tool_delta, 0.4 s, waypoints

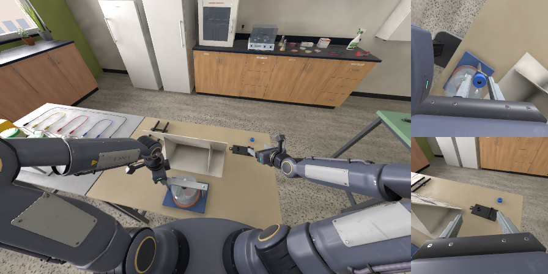R 263 545 410, -20 58 79, 97 0 25, 80. L -190 583 276, 0 100 1, -34 -1 94, 38. Base. Head 1 48. Camera 744, 0 74 67, 100 0 0

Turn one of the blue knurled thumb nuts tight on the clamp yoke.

R500500500 L500500500500500500476 B500500500
